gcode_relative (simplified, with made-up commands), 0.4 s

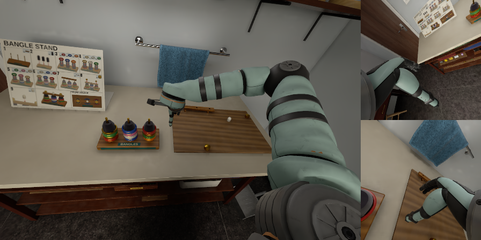R 547 -350 116, 0 0 -100, 61 -79 0, 69, tips 13 -2 104, 18 80 105, 3 79 105. L 337 400 306, 0 0 -100, -100 0 0, 81, tips 13 10 103, 18 -89 104, 3 -90 105. Base. Head -37 31. Camera 188 -54 521, 55 -51 -66, -58 -80 14

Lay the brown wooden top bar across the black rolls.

T1 G91 G1 X21.5 Y-86.7 Z-21.8 A0.2 B0.2 C7.5 S69.0
